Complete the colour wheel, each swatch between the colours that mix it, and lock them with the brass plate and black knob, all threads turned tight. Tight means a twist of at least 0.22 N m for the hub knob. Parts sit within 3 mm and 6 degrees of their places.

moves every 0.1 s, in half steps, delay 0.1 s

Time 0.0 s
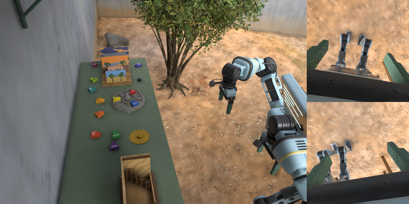C537 R593714524500600500487500599110e654678568 L615714427500600500487500599110e627684356

hold
R500496500 L500496500e494504502
R502488500e504486498 L502488500e484510505
R502476500e506474498 L502476500e481506509
R502464500e506462498 L500464500e483498511
R500454500e506454496 L500456500e485488513
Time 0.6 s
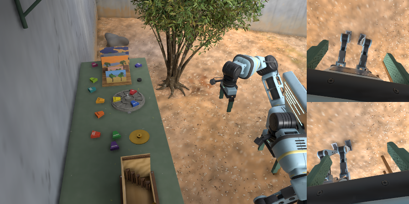C537 R593710524500600500487500599110e655675567 L616710427500600500487500599110e625685357

R500448500500500502500e506450494 L502448500500500502500e489480515
R500446500e506450494 L500446500e495472512
R500448500e506452494 L500450500e501464510
R500458500e504456496 L500458500e504462504
R500462500e504458498 L500460500e508458501
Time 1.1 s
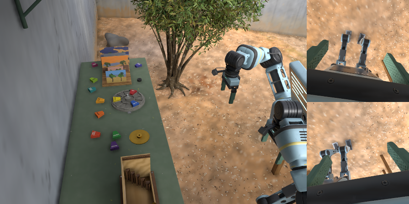C537 R594696524499600501487499599110e656662565 L616696427499600500487500599110e623679360

R500458500e504456496 L500458500e508456501
R500456500e504456496 L500456500e508456501
R500456500e504456496 L500456500e508456501
R500458500e506456496 L500458500e508458501
R500462500e506458498 L500462500e506460502
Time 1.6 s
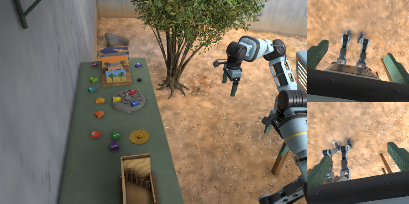C537 R594685524499600500487499599110e657650564 L616685427499600500487500599110e625667361

R500460500e504456498 L500460500e506458502
R500456500e506454498 L500458502e508456501
R500458500e506454498 L500458500e508456501
R500460500e506454498 L500460500e508458501
R500462500e504452496 L500462500e508460501
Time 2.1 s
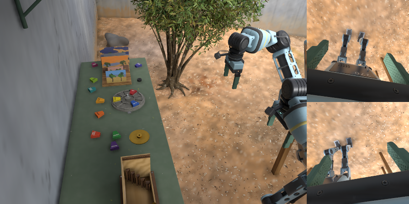C537 R594673524499600500487499599110e658638563 L616673428499600500487500599110e627656361

R498468500e504454498 L498470500e508464499
R496480500e500462500 L498480500e508472497
R496496500500500498500 L496494498500500498500
hold
hold
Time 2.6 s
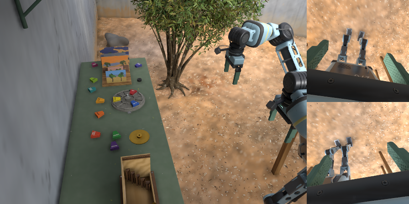C537 R593668524500600500487500599110e658627563 L615668427500600500487500599110e629648361

hold
R502496500
hold
hold
B502498500
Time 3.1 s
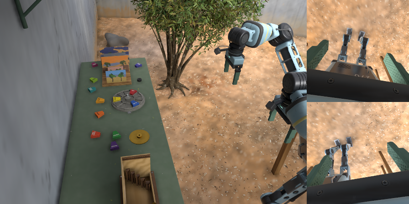C537 R593668524500600500487500599110e658628563 L615668427500600500487500599110e629649361

B503495500
B505493500
B506491500
B508490500
B509488500
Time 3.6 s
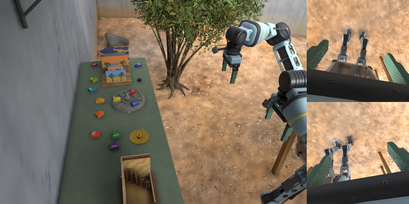C537 R590668527500600500487500599110e656628565 L613668430500600500487500599110e627648363

B511485500
B512483500
B513482500
B514480500
B516478500
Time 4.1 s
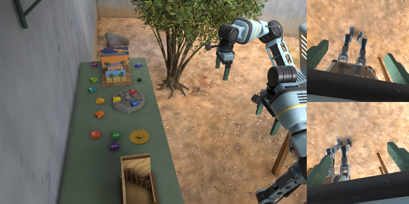C537 R583668535500600500487500599110e649628572 L605668438500600500487500599110e620648371

B517476499
B519475499
B520473500
B521471500
B522470500
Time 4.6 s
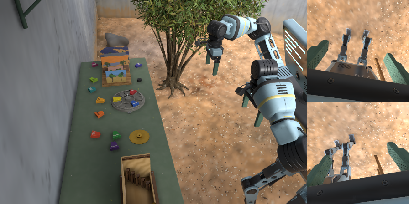C537 R572668547500600500488500599110e638628584 L594668450500600500487500599110e608648382

L500500502 B523469500
B523468500
B524466500
B525465500
B526464499
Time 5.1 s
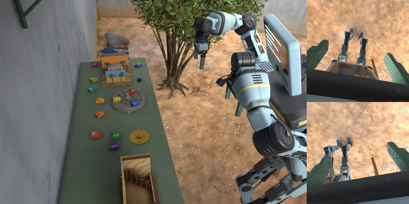C537 R557668563499600500488499599110e624628600 L579668466500600500487500599110e594648398

B527463499
B528462500
B528461500
B528460500
B529460500
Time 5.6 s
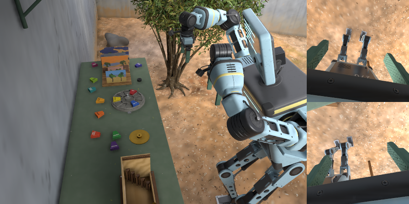C537 R540668582500600500488500599110e607628618 L562668485500600500488500599110e577648416

B530460500
B529460499
B529459499
B530459500
B530459500
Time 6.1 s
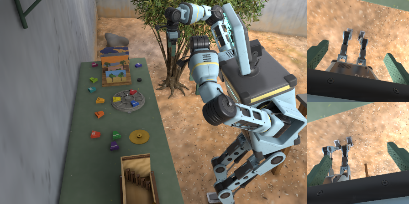C537 R522668602500600500488499599110e589628638 L543668505500600500488500599110e559648436

B530459500
B530459500
B529459500
B529460499
B529461499
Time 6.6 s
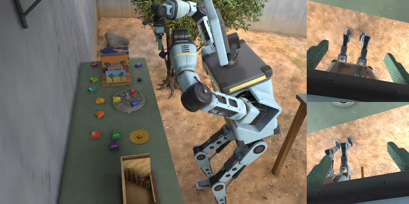C537 R503668622500600500488500599110e570628658 L525668525500600500488500599110e540648457

B528461500
B527462500
B527463500
B527464500
B526464500
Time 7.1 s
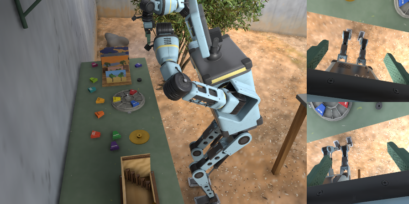C537 R486668641499600500488500599110e553628677 L507668544500600500488500599110e522648476

B525465500
B524466499
B523468499
B522470500
B522471500
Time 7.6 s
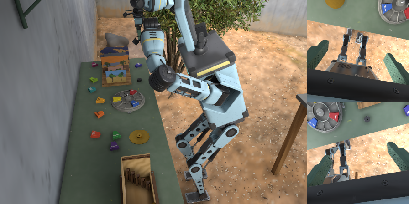C537 R472668657500600500488500599110e538628694 L493668560500600500488500599110e507648493

B520472500
B519474500
B518475500
B517477500
B515479500
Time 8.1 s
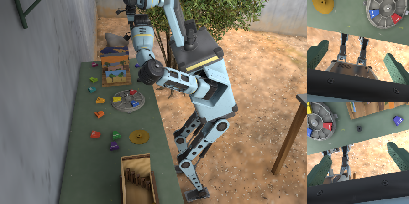C537 R459668671500600500488500599110e525628708 L480668574500600500488500599110e494648506

B514481500
B513483500
B511484500
B509486500
B508488500
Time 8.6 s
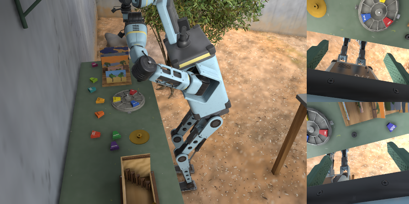C537 R450668680500600500488500599110e517628717 L472668583500600500488500599110e486648515

B507491499
B506493499
B504495500
B502497501
hold
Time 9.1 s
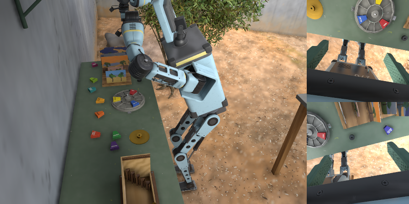C537 R447668683500600500488500599110e513628721 L468668586500600500488500599110e482648520

hold
hold
hold
hold
hold
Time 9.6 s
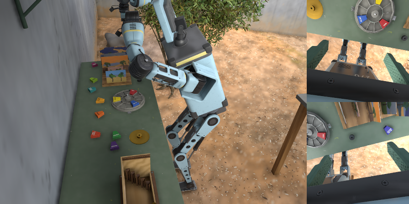C537 R447668683500600500488500599110e513628721 L469668586500600500488500599110e482648520

hold
hold
E504509
E514532
E528562
E538585
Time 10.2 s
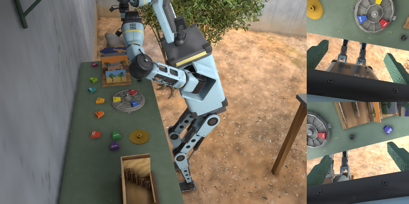C537 R447668683500600500488500599110e513628721 L469668586500600500488500599110e481648520

E539587
E529566
hold
hold
hold
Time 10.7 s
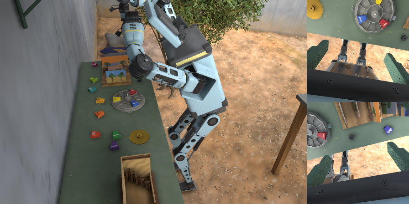C537 R447668683500600500488500599110e513628721 L468668586500600500488500599110e481648520

hold
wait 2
L498502498500500500464
L496516485e506500481
L490534467e515502455
L482556444500498500500e533496427
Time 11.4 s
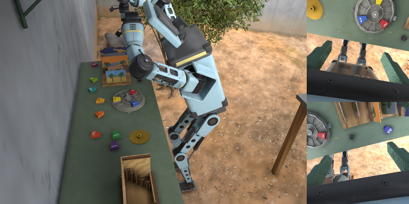C537 R447668684499600500488500599110e513628721 L468669585500600499488501599090e482649518

L476574427500496500500e546492415
L473580418500496500500e544506414
L473582418500496500500e529534425
L471584418500494500500e522550430
L471586416500494500500
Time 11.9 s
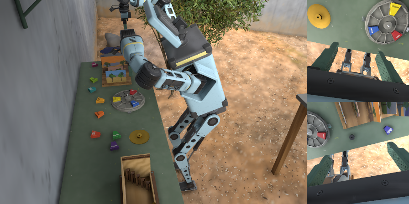C537 R447668683499600500488500599110e513628721 L463686569500600500486501599074e491651498

L471582418500494502500
L471586416500494502500
L473584416500494500500
L473584418500494500500
L471584418500494500500e535542460
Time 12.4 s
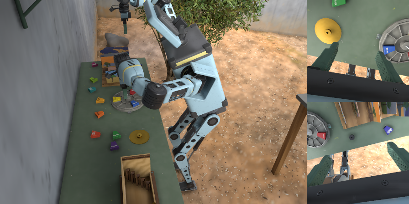C537 R447668683500600500488500599110e513628721 L455711544500600500480500598074e498667482

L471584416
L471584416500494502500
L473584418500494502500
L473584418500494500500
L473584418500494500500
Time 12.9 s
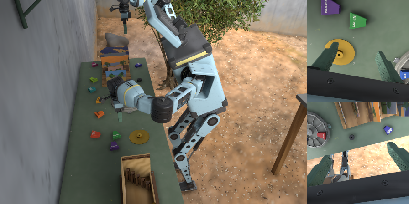C537 R447668683499600500488500599110e513628721 L448734522500600500475500597074e507679473

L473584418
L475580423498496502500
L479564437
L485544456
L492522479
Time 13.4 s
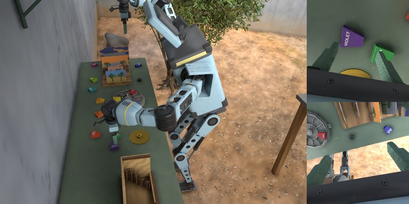C537 R447668683499600500488500599110e513628721 L442754503500600500471500596074e510688470

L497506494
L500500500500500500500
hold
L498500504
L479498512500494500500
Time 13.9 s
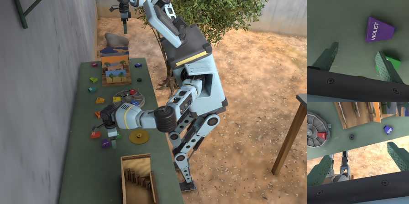C537 R447668683500600500488500599110e513628721 L440758498500600500471500596074e510689470

L458498519500488500500
L447498524500486500500
L449500522500486500500
L468500512
hold
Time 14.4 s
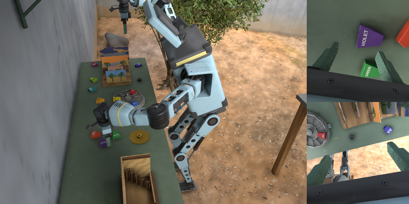C537 R447668683500600500488500599110e513628721 L430758503500600500462500593074e501690477

L500498500
hold
L498500502500498500500
L481502506502494500500
L469502510502492500500
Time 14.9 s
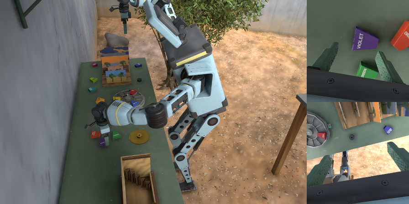C537 R447668683500600500488500599110e513628721 L428758504500600500461500592074e500690478

L475502509500494500500
hold
hold
hold
hold
